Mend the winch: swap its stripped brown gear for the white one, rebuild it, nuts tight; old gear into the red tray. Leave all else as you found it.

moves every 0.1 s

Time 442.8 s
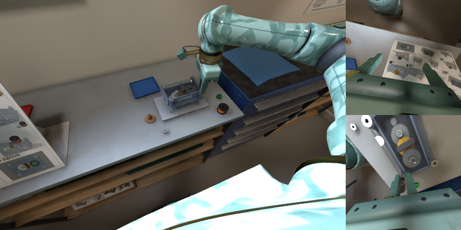C555 R521593341501600500489500599016e589543318 L387549271500600499406500465110e362516206 E479555

R500500500500549500500
R500500500500559500500
R500500500500560500500
R500500500501560500500
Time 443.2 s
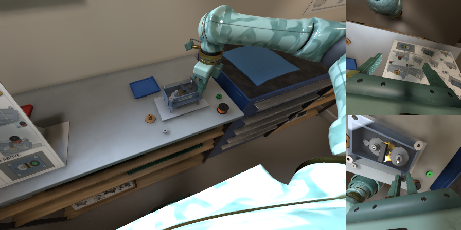C555 R521593341500600500564500577016e589539318 L387549271500600499406500465110e362516206 E479555

R500500500501560500500e500488500
R500500500500560500500
R500500500500560500500
R500500500500560500500
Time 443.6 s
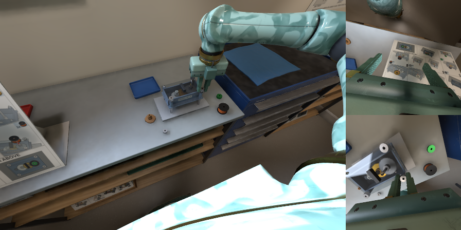C555 R521593341500600500600500499016e589534317 L387549270500600499406500465110e362515206 E479555

R501500500500560500500
R501500500501560500500e499487499
R501500500501560500500
R501500500500561500500
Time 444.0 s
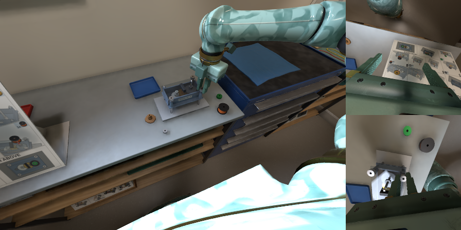C555 R521593341500600500571500429016e589530317 L387549271500600499406500465110e362515206 E479555

R501500500500561500500
R500500499500560500500
R500500499500560500500
R500500499500560500500e498488499
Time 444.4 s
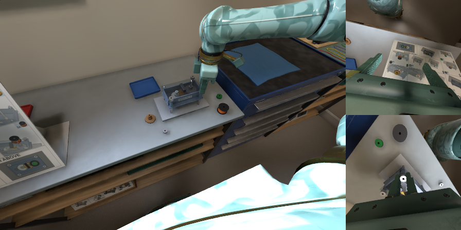C555 R521593341500600500478500403016e588525317 L387549271500600499406500465110e362516206 E479555

R500500499500560500500
R500500499500560500500
R500500499500560500500e496486498
R500500499500560500500
